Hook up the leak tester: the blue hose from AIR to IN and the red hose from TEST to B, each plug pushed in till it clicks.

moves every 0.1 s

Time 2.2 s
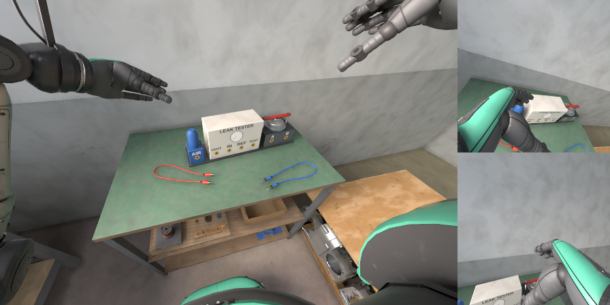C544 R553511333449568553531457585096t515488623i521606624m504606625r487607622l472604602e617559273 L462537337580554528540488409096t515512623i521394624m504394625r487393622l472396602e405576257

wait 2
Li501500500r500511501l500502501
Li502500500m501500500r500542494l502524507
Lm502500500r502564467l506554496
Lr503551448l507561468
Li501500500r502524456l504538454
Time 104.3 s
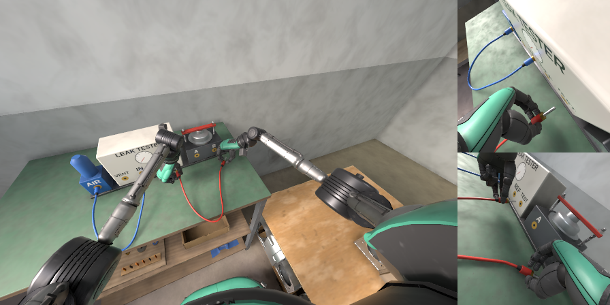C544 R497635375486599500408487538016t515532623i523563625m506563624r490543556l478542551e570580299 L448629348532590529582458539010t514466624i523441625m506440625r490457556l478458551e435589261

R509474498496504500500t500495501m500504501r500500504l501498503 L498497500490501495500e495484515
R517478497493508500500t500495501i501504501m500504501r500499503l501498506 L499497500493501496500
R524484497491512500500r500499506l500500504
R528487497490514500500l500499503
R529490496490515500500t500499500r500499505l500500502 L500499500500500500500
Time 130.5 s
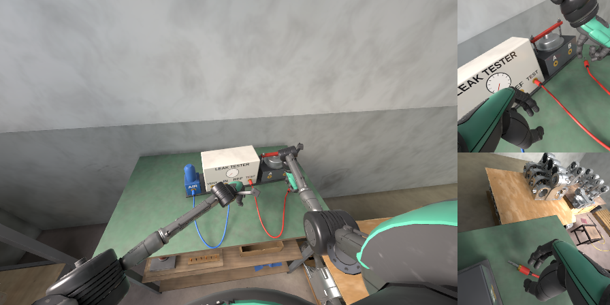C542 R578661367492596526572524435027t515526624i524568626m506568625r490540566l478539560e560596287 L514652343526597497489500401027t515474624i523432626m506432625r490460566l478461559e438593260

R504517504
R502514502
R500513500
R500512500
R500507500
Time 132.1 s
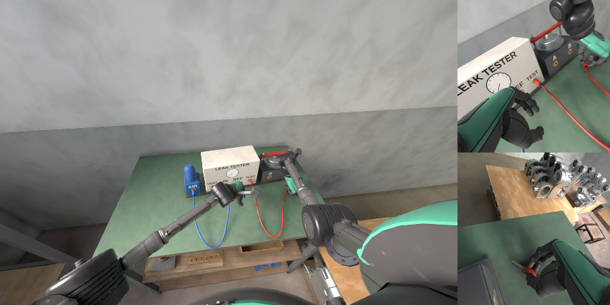C542 R579668368492596527572524435008t516537623i523560624m506561624r490540563l479539557e560593291 L514652343526597497489500401027t515474624i523432626m506432625r490460566l478461559e438593260

Ri499494499m500494498l500500498
Rt501511496r500500497l500500498
Rt501512496i499494498m500493497l500500498
R500498500r500501497l500501498
R500490500500499500500
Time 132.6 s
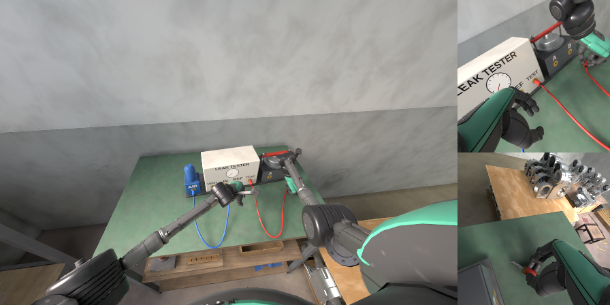C542 R579668368492596527572524435007t516537623i523559625m507560624r490541559l478540553e560593291 L514652343526597497489500401027t515474624i523432626m506432625r490460566l478461559e438593260

R501482500501497500500r500501498l500501498
R501485500503491500500
R502493499504486500500
R502497500505483500500r500501499l500501499e513511479
R502497500506482500500
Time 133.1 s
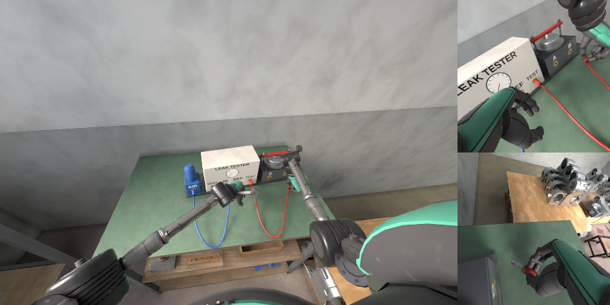C542 R580662368486595530582527450007t516537623i523559625m507560624r490541557l478541551e564598283 L514652343526597497489500401027t515474624i523432626m506432625r490460566l478461559e438593260

R502497500506481500500
R502497500505482501500r499501499
R502497501505482501500
R503498501505482502500
R503498500505481502500
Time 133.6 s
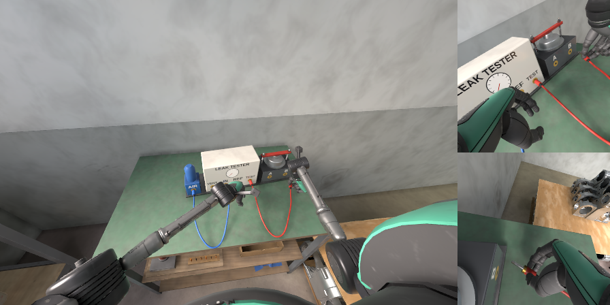C542 R580661369472591532593533486007t516537623i523560625m507560624r489542556l478542551e571602273 L514652343526597497489500401027t515474624i523432626m506432625r490460566l478461559e438593260

R503497500505481502500
R502497501505481503500
R502497501505482504500e518498488
R503497501504482504500
R503498501503483503500
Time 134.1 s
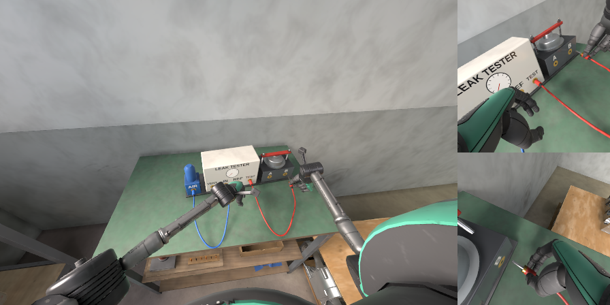C542 R581660369457586526590539521007t516537623i523560625m507559624r489542556l478542551e580601266 L514652343526597497489500401027t515474624i523432626m506432625r490460566l478461559e438593260

R502498501503486503500
R501498501502490502500
R501499500501495501500
hold
hold
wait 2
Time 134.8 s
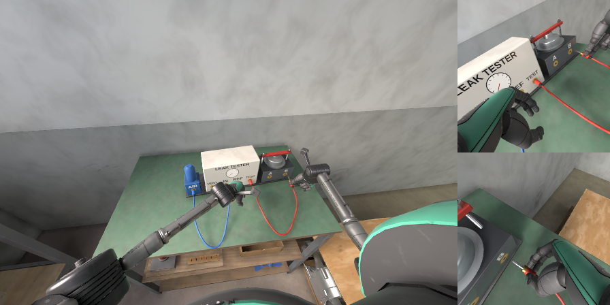C542 R582659369452584523586540532007t516537623i523560625m507559624r489542556l478542551e583600265 L514652343526597497489500401027t515474624i523432626m506432625r490460566l478461559e438593260

hold
R500500500
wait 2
R499501499499499496500
R498503497498498491500
R498504496497498487500
R498504495496499485500
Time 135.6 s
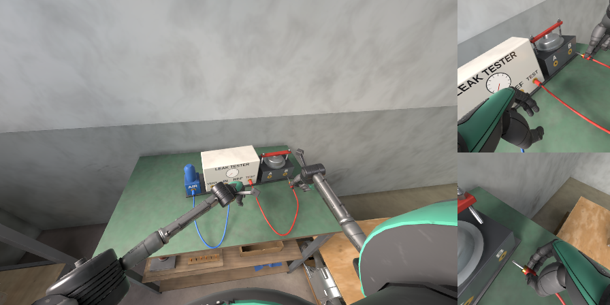C542 R581661368461590520589532533007t516537623i523560625m507559624r489542556l478542551e582601265 L514652343526597497489500401027t515474624i523432626m506432625r490460566l478461559e438593260

R497505495496499484500
R497505495496499483500
R498505495495500483500
R498505495495500485500
R498506496496500488500
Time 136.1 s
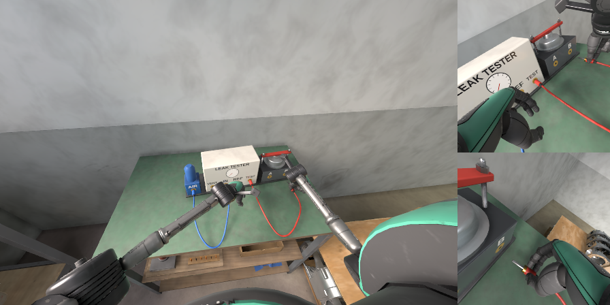C542 R582664365489599512594507533007t516537623i523560625m507559624r489542556l478542551e579601268 L514652343526597497489500401027t515474624i523432626m506432625r490460566l478461559e438593260

R498506498498500492500
R499508499499500496500
R500508499
R500505500
R500502500
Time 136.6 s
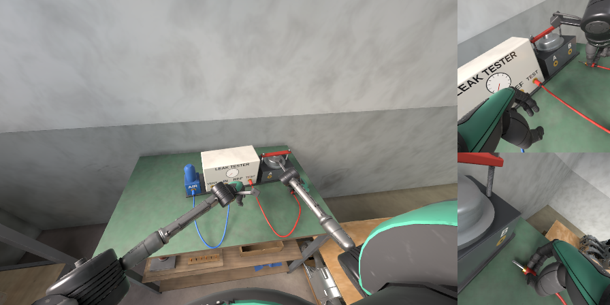C542 R581667364496599510594500533007t516537623i523560625m507559624r489542556l478542551e577601270 L514652343526597497489500401027t515474624i523432626m506432625r490460566l478461559e438593260

hold
hold
Rt500506498i500497499m499497499
R500500500t499500500i500499500m500499500
R500501500t500499500i500501500m500501500
R500502500t500499500i500502500m501502500
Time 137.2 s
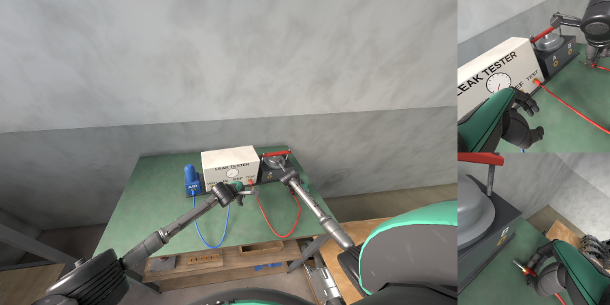C542 R581668365496599510594500533010t516535623i523561625m507560624r489542556l478542551e577601270 L514652343526597497489500401027t515474624i523432626m506432625r490460566l478461559e438593260

R500504499t500498500i500503500m500503500
R500506499i500502500
hold
hold
hold
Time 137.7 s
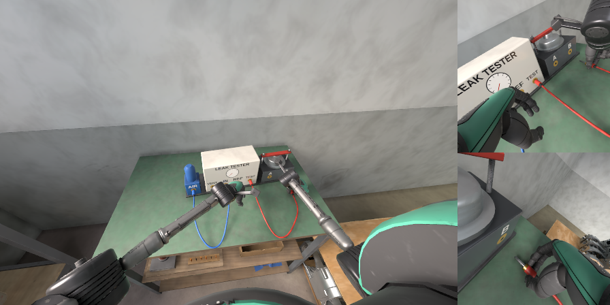C542 R582669364496599510594500533014t516533623i523564625m507562623r489542556l478542551e577601270 L514652343526597497489500401027t515474624i523432626m506432625r490460566l478461559e438593260

Rt500501499
R499502500500503500500t499497501i500502500m500498502r501498510l501497509
R499502500500509500500
R499502499500510500500t499497501
Rt499501500m500502501
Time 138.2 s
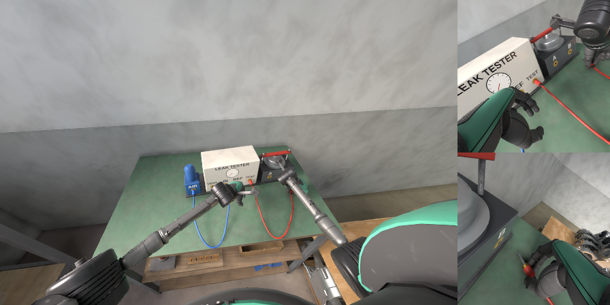C541 R582669365498599511597499523018t516530624i523566625m507560625r490540566l479539560e574601272 L514651343526597497489500401027t515474624i523432626m506432625r490460566l478461559e438593260

Rt500507498i500497499m499499499r499500500l500500499
Rt501514496i499494499m499496498r500500497l501500497
Rt501516495i499492498m499493497
Rt501513496i499492498r500500497l501501497
Ri499492498r500500497l501500497
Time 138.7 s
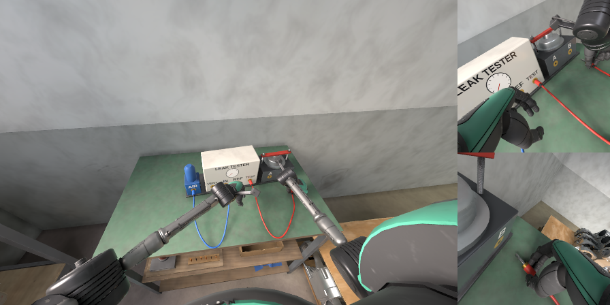C542 R581669365498599511597500523012t516535623i523565625m506559623r490540562l479539556e574601272 L514651343526597497489500401027t515474624i523432626m506432625r490460566l478461559e438593260

Ri499492498m500495499
Rr500500497l500500498
R500497499499500501500i499492498m500494499r500500497l500500498
R500487500499500502500
R501483503498500505500t501510497i499493498m500495498r500501498l500501498e507496503
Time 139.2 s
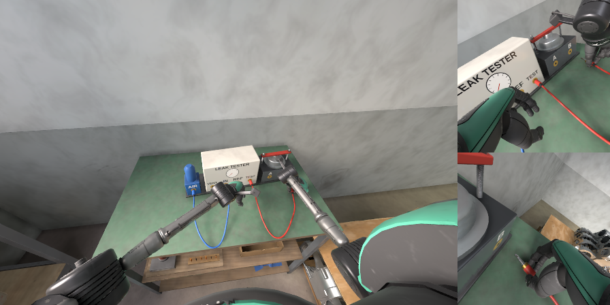C542 R581666364496599510597502523011t515535623i523564625m506558624r491540558l479539553e574601271 L514652343526597497489500401027t515474624i523432626m506432625r490460566l478461559e438593260

R501486505496500509500t500508498i500495499m500497499
R501491507494500513500r499501498
R500493508493499516500r499501499l500501499
R500493509493499516500t501510497i499494498m500495498
R501493509493499516500t501511497r500501499l500501499
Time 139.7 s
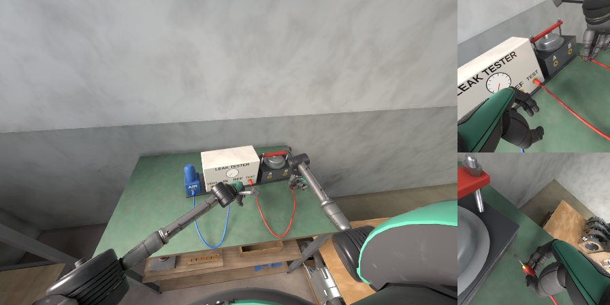C542 R580662368471596498593529521012t515534624i524563625m506558625r490542557l478541551e576598278 L514652343526597497489500401027t515474624i523432626m506432625r490460566l478461559e438593260

R501494507493499514500t501510497r500502499
R501495505495498510500t501511497
R500497503497499506500t501510497i499495499
R500499502499500503500
hold
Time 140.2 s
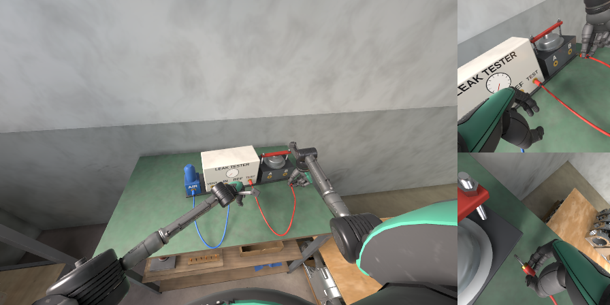C542 R580660370458590491588543520011t515534624i523563625m507558625r490543556l478541551e575594284 L514652343526597497489500401027t515474624i523432626m506432625r490460566l478461559e438593260

hold
hold
R500499499502497500500t502517494i499491497m499492496l500500501
R500499498505494500500t503523491i499488496m499489495
R501498497507492501500
R501497497508490501500t503523491i498488496m499489495
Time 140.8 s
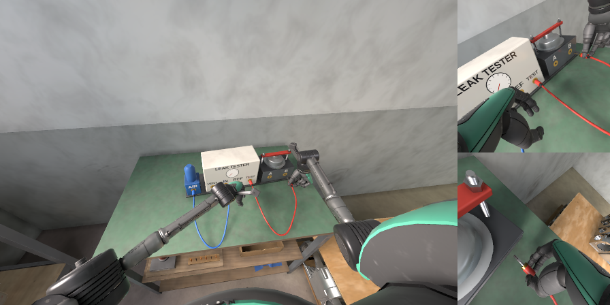C542 R580660369458591494586542529010t515535624i524562625m507558624r490543556l478541551e577596280 L514652343526597497489500401027t515474624i523432626m506432625r490460566l478461559e439593260

R502497497509489502500
R502498498508490502500l500500499
R502499499506493502500
R500499499504495501500
R500499499502497501500
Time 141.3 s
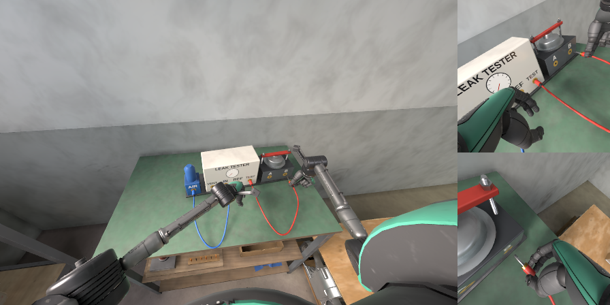C542 R581659369456590498579540546010t515535624i523562625m506558624r490543556l478541551e581598273 L514652343526597497489500401027t515474624i523432626m506432625r490460566l478461559e438593260

hold
R500500500
hold
hold
R498500507498499499500
R497500513497498498500
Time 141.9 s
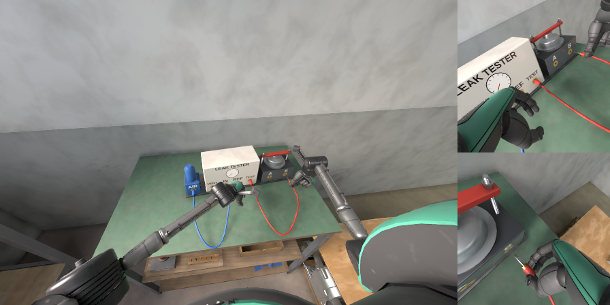C541 R581659370456590497578540547010t515535624i523562625m506558624r490543556l478541550e581598274 L514652343526597497489500401027t515474624i523432626m506432625r490460566l478461559e438593260

R497499514t503524490i498487496m499488494
R497499511t503523491i498488496m500489495
R498499509
R498499507
R499499504500500500500i499488496
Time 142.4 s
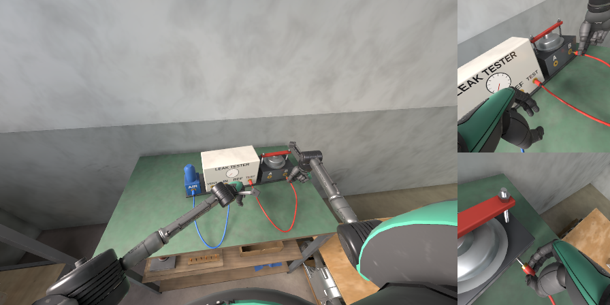C542 R579659375457590495578540548010t515535624i523562625m507558625r490543556l478541550e578595281 L514652343526597497489500401027t515474624i523432626m506432625r490460566l478461559e438593260

Rt503524490i499487495m498488494
Rt503528488i499486495m498486493
Rt504531486i498484494m498485492
Rt504532484i497483493m499484491
R499499501
hold
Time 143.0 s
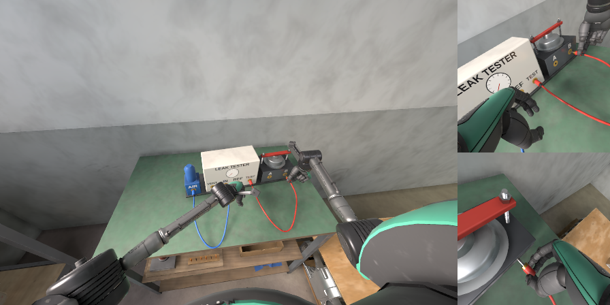C542 R579659376457590495578540547009t515535624i522562625m507557624r490543556l478541550e578595281 L514652343526597497489500401027t515474624i523432626m506432625r490460566l478461559e438593260

R498499503
R498499504
R499499505
R499499505
R499499506
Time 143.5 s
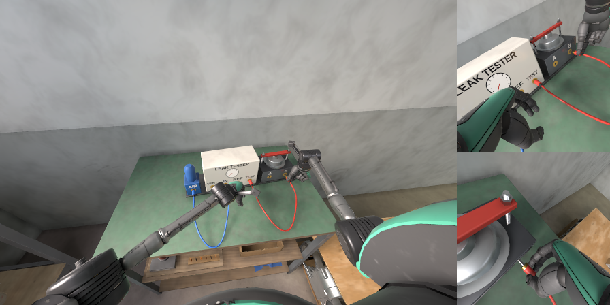C541 R579659377457590495578540547009t515535624i522561625m507557624r490543556l478541550e577595283 L514652343526597497489500401027t515474624i523432626m506432625r490460566l478461559e438593260

R498500507
R497500507
R497500507
R498499506
R498499507
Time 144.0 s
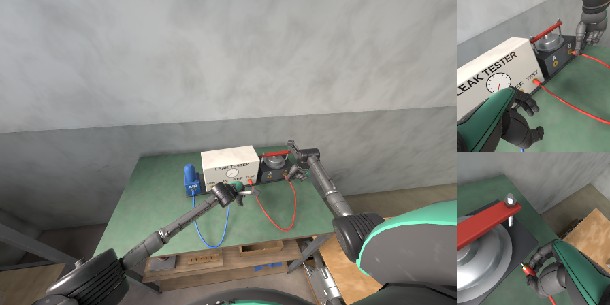C541 R579659378457590494578540547009t515534624i522561624m507557624r490543556l478541550e577594285 L514652343526597497489500401027t515474624i523432626m506432625r490460566l478461559e438593261

Rt505533484i499485494m498486492
hold
hold
R499499504t503518494i500492498m501492497
R499499502t501500500i500499500m502499500
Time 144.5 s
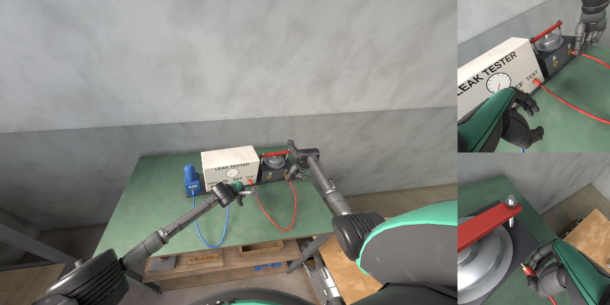C541 R579659379457590495579540547009t513534624i522561624m504556624r490543556l478541550e577594285 L514652343526597497489500401027t515474624i523432626m506432625r490460566l478461559e438593261

R500500500t501499500i500501500m501501500
R500500499t501499500i499501500m501502500
Rt500499500i500502500m501503500
R499500499499500500500t500499500i500503500m501503500
R498501499498504500500t501494500i501507500m501507500r500498503l501499503
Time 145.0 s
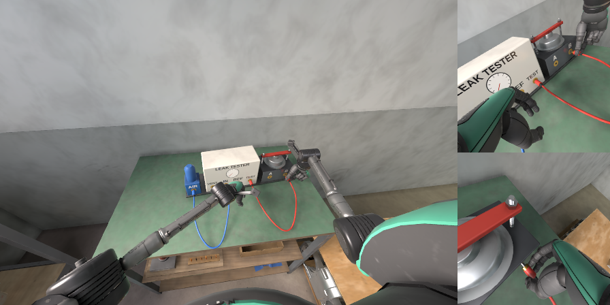C542 R579659378457590495578540547016t514530624i522564625m506560624r490543556l478541550e577594284 L514652343526597497489500401027t515474624i523432626m506432625r490460566l478461559e439593260

R498501498496508499500t501495500i501507500m500507501r500499503
R499501496494511499500t501497500i501504500r500498507l501498506
R501500493494512499500i501499500m500503501r500499504l500499503
R501501490494511499500
R502500488495509498500r500500502l500500502
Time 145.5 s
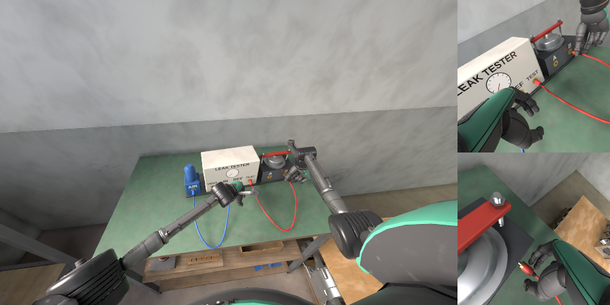C542 R579660375458590494586542528026t515526624i523568625m506567625r490541562l478539556e575594286 L514652343526597497489500401027t515474624i523432626m506432625r490460566l478461559e439593260

R502500489496507499500
R502500491498504500500r500500502
R501499496499502500500r500500502l501500502
hold
hold
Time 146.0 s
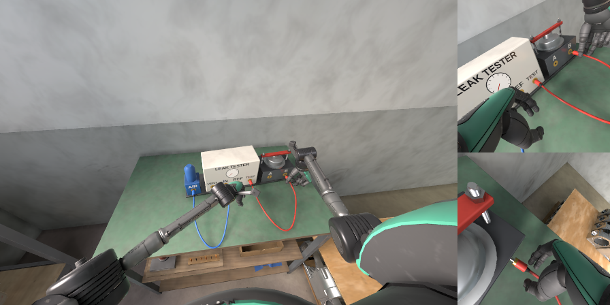C542 R579660372458591494588542520026t515526624i523568625m506567625r490541565l479539559e575594284 L514652343526597497489500401027t515474624i523432626m506432625r490460566l478461559e438593260

Rr500499501
Rt506507501i498492501m498505500
Rt506514500i498488500
Ri498486498
Ri499488497
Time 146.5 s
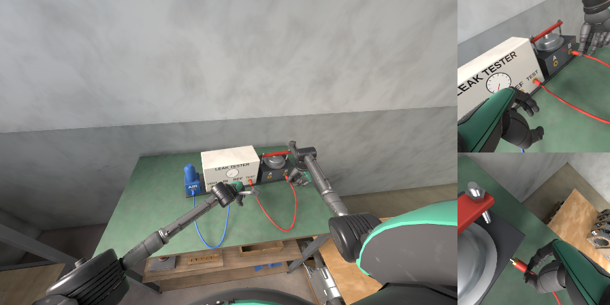C542 R579660372458591494588542520012t520537625i522557625m504572625r490540566l479539559e575594284 L514652343526597497489500401027t515474624i523432626m506432625r490460566l478461559e438593260

Rt501504499i499490497m500501500
Rt501507498i498485494
Rt502510497i498480491
Rt502513496i499479489
Rt503517494i499478488
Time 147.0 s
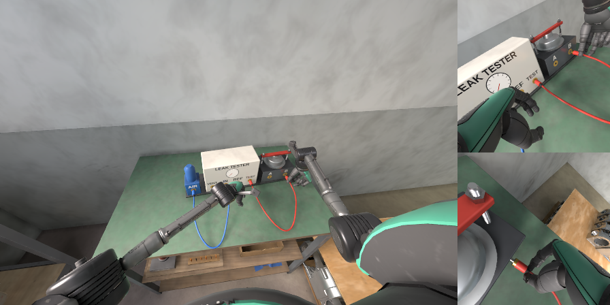C542 R579660372458591494588542520012t520536625i520553624m504573625r490540566l479539559e575594284 L514652343526597497489500401027t515474624i523432626m506432625r490460566l478461559e438593260

Rt503520493
Rt504524490i499478488
hold
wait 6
R498499505
R497499509
